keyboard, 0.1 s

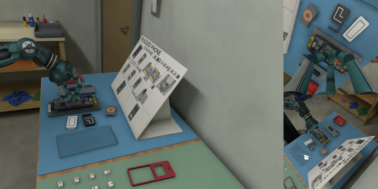R -238 438 701, 26 96 11, -89 28 -36, 0, tips 0 -7 153, 7 4 153, -7 4 153. Base. Camera 498, 5 49 87, 100 -9 0

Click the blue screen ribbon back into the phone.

> d2 w1
